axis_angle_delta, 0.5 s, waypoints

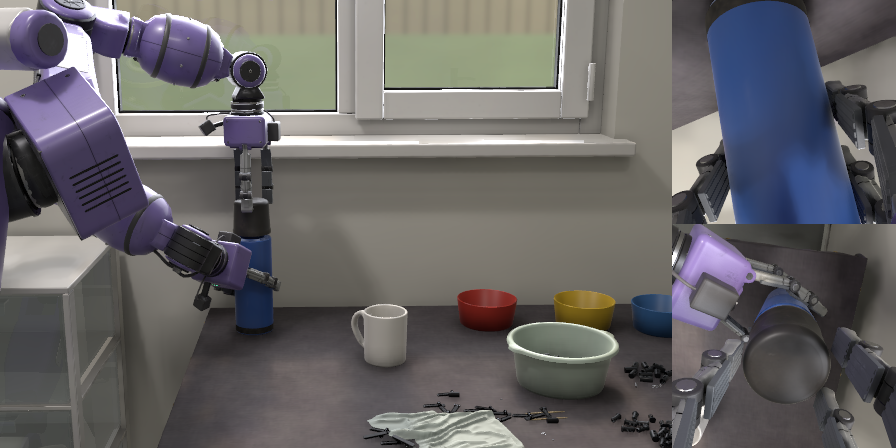R 542 -397 272, 0 -1 -100, 99 -10 0, 68. L 550 -402 100, 77 -41 -48, 48 88 1, 73. Camera -1140 -530 602, 97 -2 -22, -2 -100 0

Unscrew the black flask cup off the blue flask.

right rotation: 0.57 0.60 -0.57 0.6; gripper: 7.9
left position: 0.0 0.0 0.1; rotation: -0.94 -0.31 -0.11 0.8; gripper: 5.6
